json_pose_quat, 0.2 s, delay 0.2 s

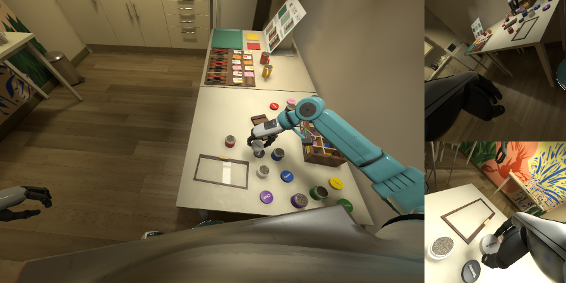R 412 -239 108, 1 0 -100, 25 97 0, 27, tips 15 17 124, 15 74 125, 6 44 63. L 285 480 141, 0 0 -100, -76 64 0, 12, tips 15 -33 124, 24 -60 125, 6 -61 125. Base. Head -9 57. Camera 130 -11 620, 53 -8 -84, -16 -99 0
{"right": {"position": [0.412, -0.239, 0.108], "rotation": [0.005, 0.126, 0.992, -0.002], "gripper": 0.027, "thumb": [0.015, 0.017, 0.124], "index": [0.015, 0.074, 0.125], "middle": [0.006, 0.044, 0.063]}, "left": {"position": [0.285, 0.480, 0.141], "rotation": [0.000, -0.422, 0.907, 0.000], "gripper": 0.012, "thumb": [0.015, -0.033, 0.124], "index": [0.024, -0.060, 0.125], "middle": [0.006, -0.061, 0.125]}, "base": [0.000, 0.000, 0.000], "head": [-0.157, 0.999]}

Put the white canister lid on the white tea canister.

{"right": {"position": [0.333, -0.255, 0.097], "rotation": [0.000, 0.003, 1.000, 0.003], "gripper": 0.013, "thumb": [0.016, 0.034, 0.121], "index": [0.016, 0.058, 0.122], "middle": [0.006, 0.045, 0.063]}, "left": {"rotation": [0.000, -0.422, 0.907, 0.001], "thumb": [0.015, -0.032, 0.124]}}
